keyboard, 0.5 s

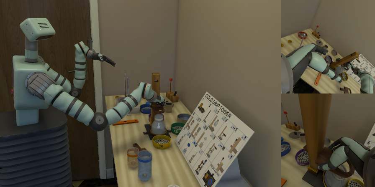R 95 613 1451, -10 83 54, 98 -1 20, 39, tips 12 4 104, 11 73 105, 5 38 53. L -197 404 1643, 61 25 -75, -64 -40 -66, 81, tips 13 10 103, 18 -89 104, 3 -90 105. Base. Camera 1570, 0 35 94, 100 0 0

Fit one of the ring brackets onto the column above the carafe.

R> r1 s2 z2 thumb -1 -19 1 index -2 19 2
